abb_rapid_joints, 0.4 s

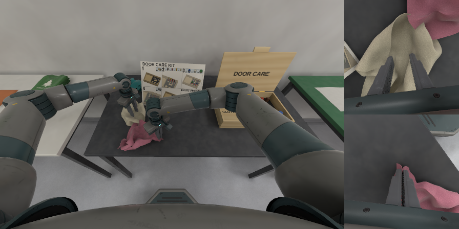R joints 72 7 -100 100 -109 82 -124, 475 77 26, -1 0 -100, -64 77 0, 3. L joints 71 39 -89 86 -104 78 -67, 655 259 30, 0 0 -100, -91 42 0, 36. Torso joints 764. Base. Head 0 52. Camera 132 2 682, 61 0 -79, 0 -100 0
T_ROB_R: MoveAbsJ [72.5,6.6,-99.7,100.1,-109.3,81.9,-123.5], vmax, fine, tool0;
T_ROB_R: g_MoveTo 2.6;
T_ROB_L: MoveAbsJ [71.5,38.6,-88.9,85.6,-104.3,78.3,-66.5], vmax, fine, tool0;
T_ROB_L: g_MoveTo 36.0;
Set_torso [763.8];
Set_base [0.0,0.0,0.0];
Set_head [0.0,51.9];

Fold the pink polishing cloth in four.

T_ROB_R: g_MoveTo 5.5;
T_ROB_L: MoveAbsJ [70.9,38.3,-89.1,84.9,-104.6,77.6,-66.8], vmax, fine, tool0;
